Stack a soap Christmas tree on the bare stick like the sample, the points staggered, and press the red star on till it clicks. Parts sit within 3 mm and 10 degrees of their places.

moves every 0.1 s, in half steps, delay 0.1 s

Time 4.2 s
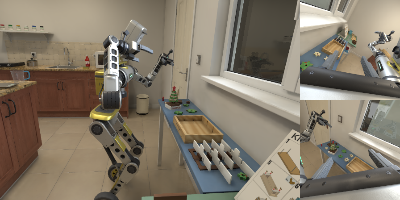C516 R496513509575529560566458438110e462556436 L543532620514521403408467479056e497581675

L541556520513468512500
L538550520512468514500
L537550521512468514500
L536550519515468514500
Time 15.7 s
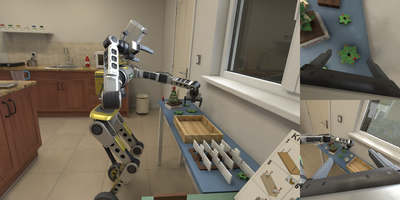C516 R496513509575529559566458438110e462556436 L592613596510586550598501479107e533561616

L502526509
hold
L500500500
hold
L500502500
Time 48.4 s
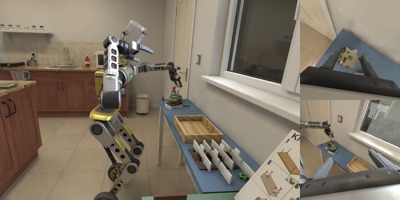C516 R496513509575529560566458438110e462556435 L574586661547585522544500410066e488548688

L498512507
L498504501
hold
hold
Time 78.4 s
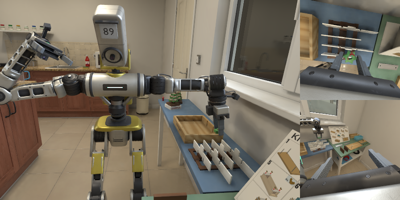C516 R413513427574529439452458423110e335556445 L579586423518598500501500400041e588548491

B491500515
B485500527
L503500503 B478499538
R501500502 B472499547
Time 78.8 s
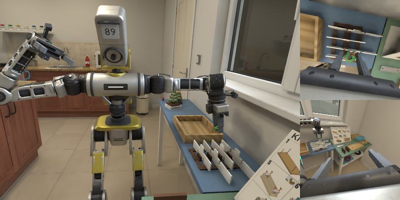C516 R415513428575529441455458421110e337556443 L581586429518598501504500400041e588548500

L500498503 B468498556
L500498503500498500500 B464498564
B460497570
B457497574
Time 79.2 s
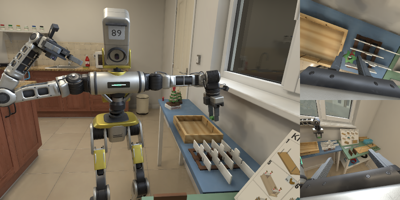C516 R423513435583529453467458416110e344556437 L587586461517598503519500402041e582548535

B456497578
R500500500 L500500500 B455497579
B455497579
B456497577
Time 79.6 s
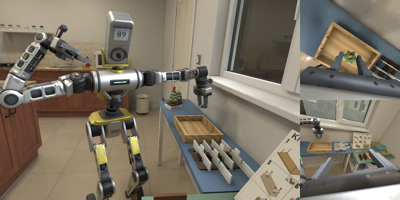C516 R434513448593529476490458410110e355556431 L586586516516598508544500410041e565548581

B459497574
B461497568
B465498561
B469498554
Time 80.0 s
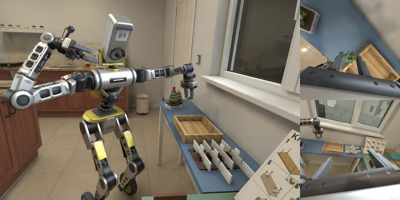C516 R439513461596529494508458410110e367556428 L575586557514598511561500421041e538548620

B475499545
R500500497 L500500497 B481499535
B487500524
R500500497 B493500513
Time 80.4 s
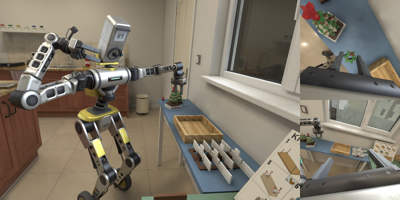C516 R442513471595529510522458412110e375556427 L560586588512598513573500432041e518548642

R499500498 L502500496
hold
hold
hold
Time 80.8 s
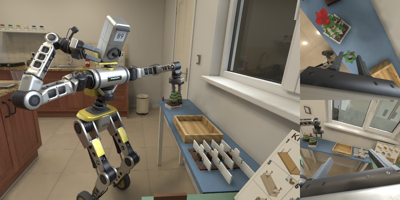C516 R442513472595529512524458413110e376556427 L558586591512598513575500433041e515548644

hold
hold
L512500514
L528500532
L545500551500498500500
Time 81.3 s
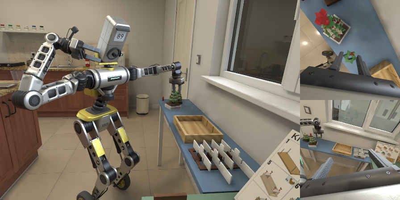C516 R442513472595529512524458413110e376556427 L558586592512598513575500433041e514548644

L555500566500496500500
L559500576500494500500
L557500586502494499500
L546500595500494497500
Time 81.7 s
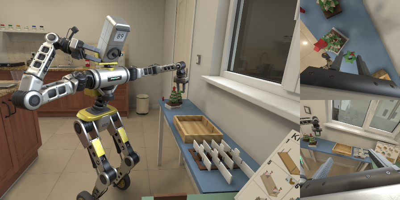C516 R442513472595529512524458413110e376556427 L568586604511599513576501435041e512548646

L532500603500494497500
L510500606502494499500
L493500604500494500500
L482500604500494500500e457506527
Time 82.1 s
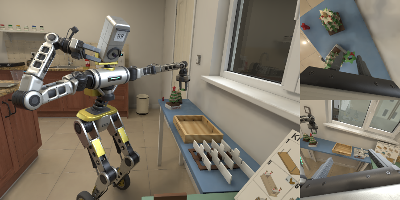C516 R442513472595529512524458413110e376556427 L577586627511598514579500439041e507548650

L476502603500494500500e456508525
L479506601502494499500e462504520
L487510594502494499500e471502512
L497514575
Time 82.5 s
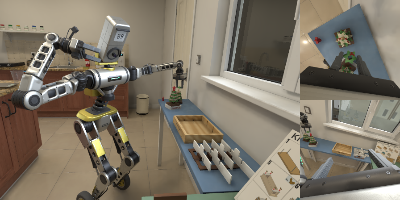C516 R442513472595529512524458413110e376556427 L572587650510598514582500442041e498549655

L502514554
L505510533
L503504516
hold
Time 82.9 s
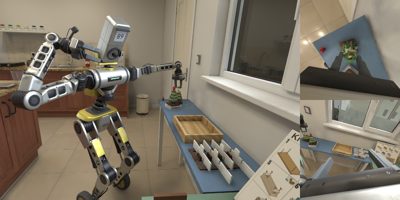C516 R442513472595529512524458413110e376556427 L572590662510598514583500444041e496549656

L501500502
hold
hold
hold
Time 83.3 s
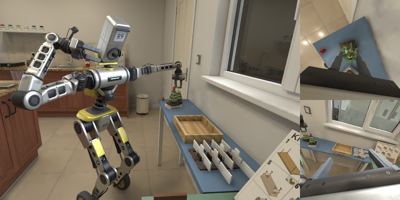C516 R442513472595529512524458413110e376556427 L572590663510598515583500444041e496549655

hold
L500500497
hold
L502500499
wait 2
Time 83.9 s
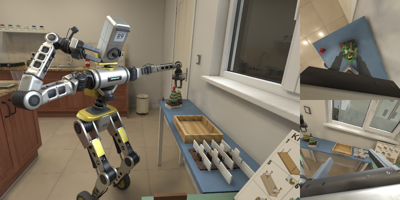C516 R442513472595529512524458413110e376556427 L573590663510598515583500444041e496549655

hold
L497504497498498501500
L498510494
L499516496
L499518498
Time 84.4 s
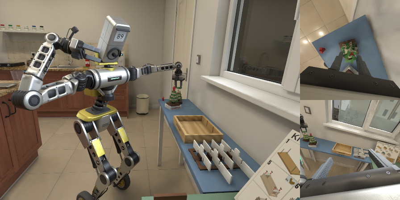C516 R442513472595529512524458413110e376556427 L572591662510599514583500444041e496549655

L498520501
L500522500
L500520500
L500516500500500500514
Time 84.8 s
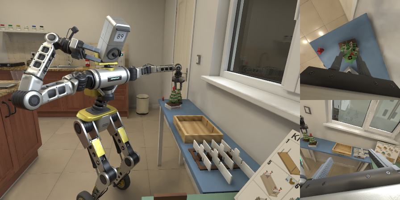C516 R442513472595529512524458413110e376556427 L572595662509599514583500444041e495549656

L500508500
hold
hold
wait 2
L491494487
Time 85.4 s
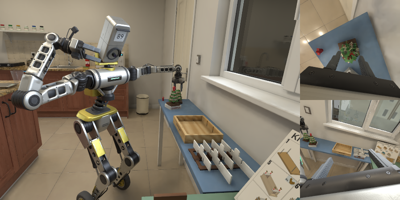C516 R442513472595529512524458413110e376556427 L572597662509599514583500444055e495549656

L481488472
L467484462e475504511
L459486462503498500500e468506512
L449494475507496496500e452504515
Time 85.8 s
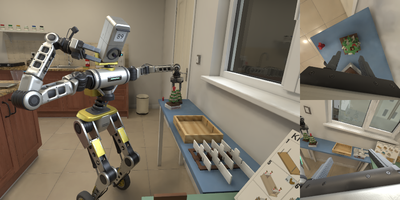C516 R442513472595529512524458413110e376556427 L567595656510598515583500445055e492549657

L441504496512492492471e441500517
L432520522518488490500e424502516
Re504500499 L426532541522484489500e414502511
L424538553525484489500e414498509
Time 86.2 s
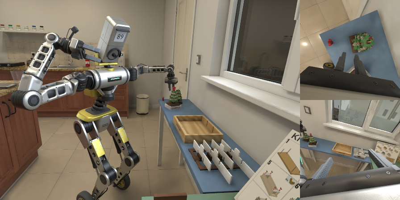C516 R442513472595529512524458413110e375556427 L556596656514596524586500449026e479550660

L430542556523484487500e418498503
Re498500501 L441544554520486490500e431502497
L455544545516488491500e449504494
L475542532509494495500e473506497
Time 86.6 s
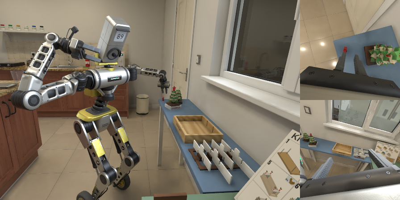C516 R442513472595529512524458413110e376556427 L540606668518588544592500461026e461550661

L490536519504498499500
L499520508
L501508502
hold
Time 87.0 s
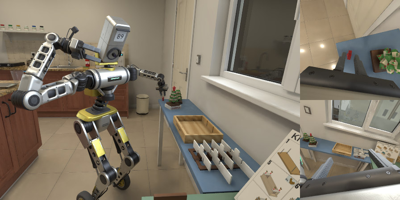C516 R442513472595529512524458413110e376556427 L538612672519586547593500463026e458551660

hold
L502516506
L505534512
L505540512
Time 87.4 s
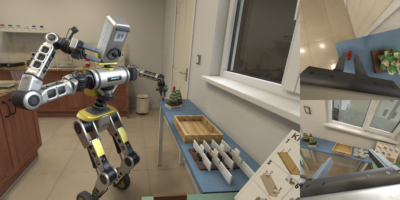C516 R442513472595529512524458413110e376556427 L538615673518586547593500463026e458551660

L505534509499500498500
L502520506
hold
hold
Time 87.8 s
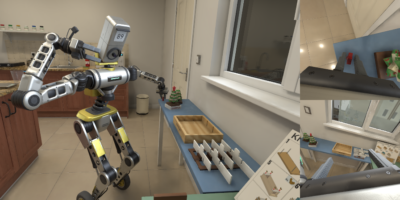C516 R442513472595529512524458413110e376556427 L539620675519587546593500463026e460552661

L500498500500500500474
hold
L500500500
hold
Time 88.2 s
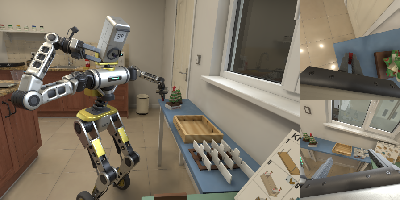C516 R442513472595529512524458413110e376556427 L539620675519587546593500463011e460552661

L500498500
L499484496
L499468490e492498499
L509448486500496500500e506498500
L524434485500492500500
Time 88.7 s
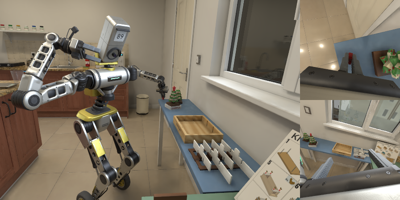C516 R442513472595529512524458413110e376556427 L539616673519587546593500463011e459552660

L541426483498488501500
L551422485501482502500
L555424487501480502500
L558426487500480500500e583498494
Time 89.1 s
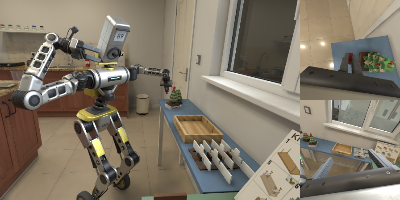C516 R442513472595529512524458413110e376556427 L546601670514587548596500471011e468550661

L565432486500480500500
L568440483502480499500
L565458483502482499500
L558476484500488500500
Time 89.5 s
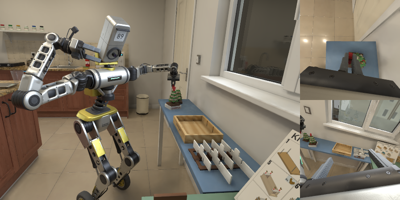C516 R442513472595529512524458413110e376556427 L562585667506587549599500488011e487548658

L549494486500492500500
L539504487
L525506492
L513504497
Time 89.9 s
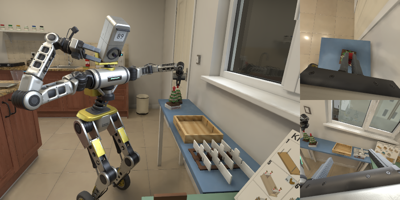C516 R442513472595529512524458413110e376556427 L571584664503587549600500493011e500548654

hold
hold
hold
L500506500
L499512498
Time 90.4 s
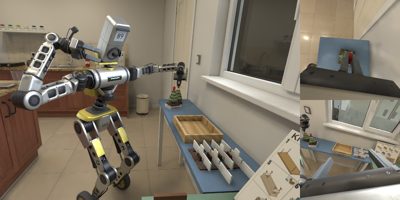C516 R442513472595529512524458413110e376556427 L572585663504587550600500493011e501548653

L499514498503500500500
L500510500
L500508500500500500500
L498510501
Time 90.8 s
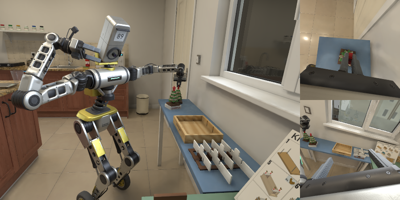C516 R442513472595529512524458413110e376556427 L572587663504586551600500493011e501548653

hold
L500502500
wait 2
L500506500
L500512500
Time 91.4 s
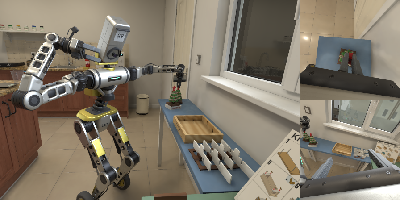C516 R442513472595529512524458413110e376556427 L572588663504586550600500493011e500548653

L500516500
L501522502
L501524502
hold
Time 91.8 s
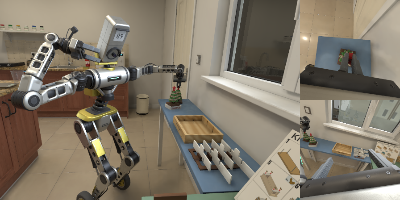C516 R442513472595529512524458413110e376556427 L572589663504586551600499493011e500547653

L498516501
L500510500
L500504500
L500498500
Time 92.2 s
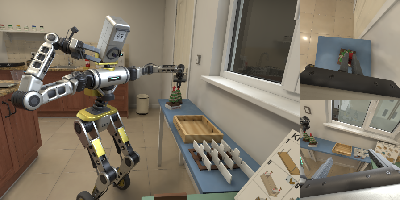C516 R442513472595529512524458413110e376557427 L572589663504586551600499493011e500547653

L500494500
L500492500
L500492500
hold
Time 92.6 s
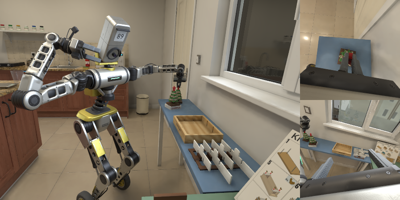C516 R442513472595529512524458413110e376556427 L572588663503586550600500493011e500547653

hold
hold
L499504498
L499508498500500500523
L500506500
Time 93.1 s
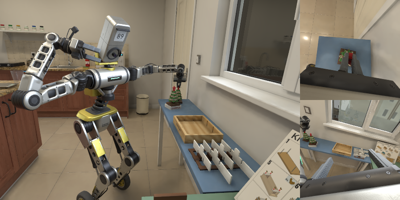C516 R442513472595529512524458413110e376556427 L572589663504586550600500493011e500547653

hold
hold
L499498498
L498484489
L499468477
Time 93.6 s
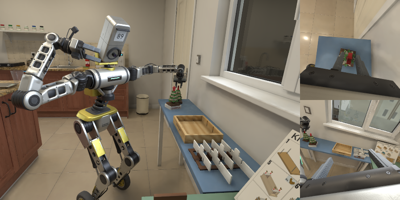C516 R442513472595529512524458413110e376556427 L572589663504586550600500493034e500547653

L499444466
L498428462
L498438470
L497458481
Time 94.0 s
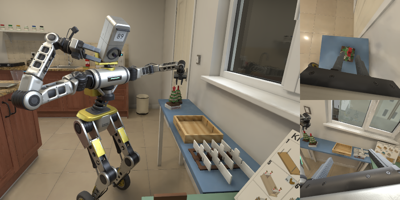C516 R442513472595529512524458413110e376556427 L572578657504586550600500493034e503547652

Re502500499 L498470489e506482495
L499470490e503466495
L498468489e503464495
L499466487e500462494
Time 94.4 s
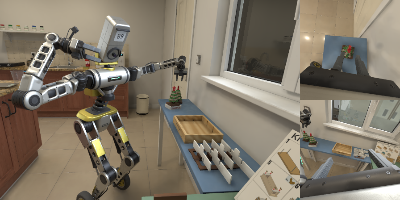C516 R442513472595529512524458413110e376556427 L571570654503586550600500493034e505544651

L498462486e498456494
L499468487e502466493
L502482493e502484496
Le499494498
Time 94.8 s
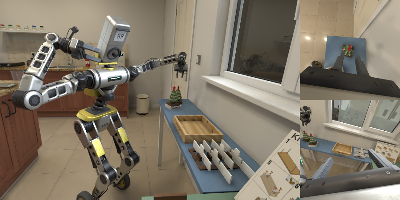C516 R442513472595529512524458413110e376556427 L571562651503586550600500493034e505536649

hold
hold
L500500500
hold
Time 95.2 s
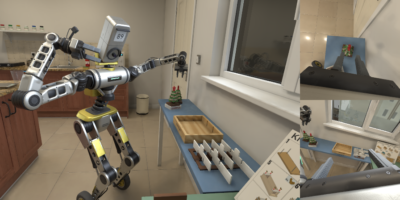C516 R442513472595529512524458413110e376556427 L571562650504586550600500493034e505535649

hold
hold
hold
hold
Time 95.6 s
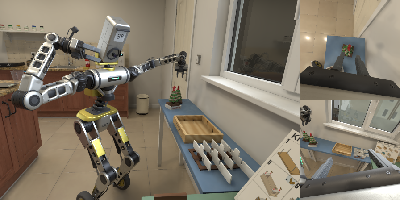C516 R442513472595529512524458413110e376556427 L571562650504586550600500493034e505535649

hold
hold
hold
hold
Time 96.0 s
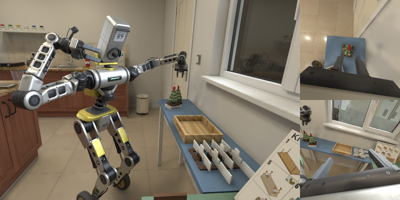C516 R442513472595529512524458413110e376556427 L571562650504586550600500493034e505535649

done
